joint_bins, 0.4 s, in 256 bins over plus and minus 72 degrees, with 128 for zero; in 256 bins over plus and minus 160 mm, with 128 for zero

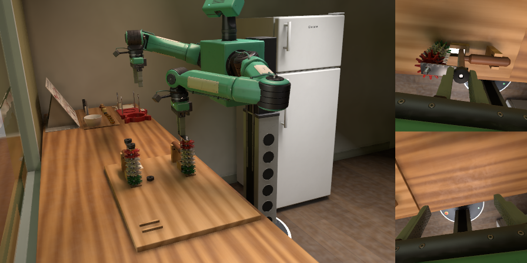R joints 107 32 -90 111 -73 94 -101, 494 -86 310, 0 0 -100, 0 -100 0, 110. L joints 68 76 -66 131 -92 96 -129, 414 350 177, -1 0 -100, -5 -100 0, 25. Torso joints 686. Base. Camera 768 1620 580, -30 -91 -30, -94 33 -4

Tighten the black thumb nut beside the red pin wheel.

128 128 128 128 128 128 128 255 128 128 128 128 128 128 117 0 128 128 128 128
